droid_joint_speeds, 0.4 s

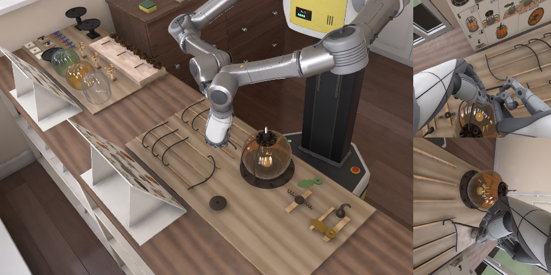R joints 46 44 -53 114 59 -60 -63, 644 -80 947, 66 5 -75, -39 87 -29, 0, tips 19 44 122, 19 58 125, 7 48 69, -11 46 61. L joints 90 27 -92 80 96 -66 74, 660 -30 972, -56 -12 -82, -82 -2 57, 0, tips 19 -44 122, 19 -58 124, 7 -47 76, -11 -38 68. Torso joints 785. Base. Camera 1386 620 1903, -51 -51 -69, -63 77 -10

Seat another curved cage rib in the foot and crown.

[0.00, 0.00, 0.00, 0.00, 0.00, 0.00, 0.00, 1.00, 0.000, 0.000, 0.002, 0.000, 0.000, 0.000, 0.000, 0.000, 0.000, 0.000, 0.000, 0.000, 0.00, 0.00, 0.00, 0.00, 0.00, 0.00, 0.00, 1.00, -0.002, 0.014, 0.005, -0.003, -0.012, 0.006, 0.000, 0.000, 0.000, 0.000, 0.002, 0.000, 0.000, 0.000, 0.000, 0.000]
